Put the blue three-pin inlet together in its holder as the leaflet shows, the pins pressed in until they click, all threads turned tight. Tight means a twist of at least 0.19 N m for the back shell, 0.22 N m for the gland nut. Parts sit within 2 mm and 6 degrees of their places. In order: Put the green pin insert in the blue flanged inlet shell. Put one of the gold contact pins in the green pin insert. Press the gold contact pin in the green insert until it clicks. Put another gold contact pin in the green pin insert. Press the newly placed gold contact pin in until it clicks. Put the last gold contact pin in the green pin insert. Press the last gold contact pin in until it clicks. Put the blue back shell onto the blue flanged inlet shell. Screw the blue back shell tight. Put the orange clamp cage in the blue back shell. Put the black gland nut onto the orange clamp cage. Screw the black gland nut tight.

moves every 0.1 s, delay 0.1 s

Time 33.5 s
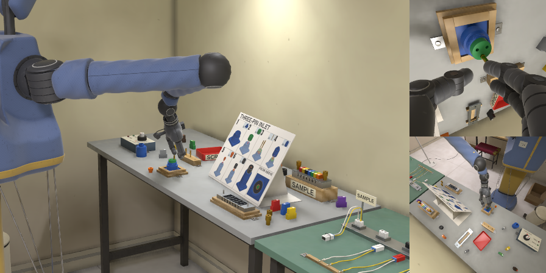C515 R478687920515585550461458582019t500482677i515517678m485530678e510577784

R500502500m500488500
R500491504t500501499i500499500m500499500
R504485521498501497500t500505498i500495500m500500499e501485526
R507485538499502498500t500509496i500493498m500500498e502486540
R511493550499503499500m500497498e502493549
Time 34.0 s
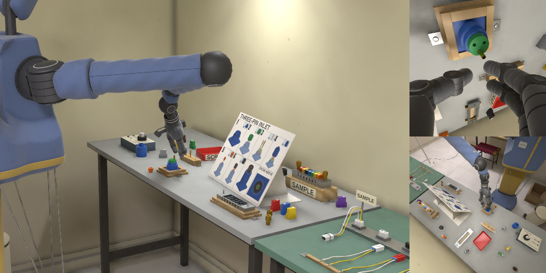C515 R480684925516586549461461583014t500484675i515515677m485526677e511573794

R513500554500504499500t500495502i500504501m500497501e501500551
R513504552500504499500m500499502e499502550
R512503548501504499500m500498502e497503546
R511503541501503499500t500497501m500496500e497505537
R509503533501503499500m500496500
